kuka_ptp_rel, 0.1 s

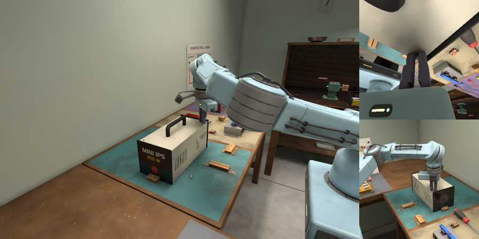R joints -49 74 -98 100 34 116 38, 569 33 931, 0 0 -100, 77 -64 0, 8. Torso joints 455. Camera 276 684 1209, 48 -79 -37, -86 -52 -1

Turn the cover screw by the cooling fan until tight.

PTP_REL {A1 0.02, A2 0.27, A3 -0.26, A4 -0.01, A5 -0.20, A6 0.51, A7 1.72}
GRIP(0.4)
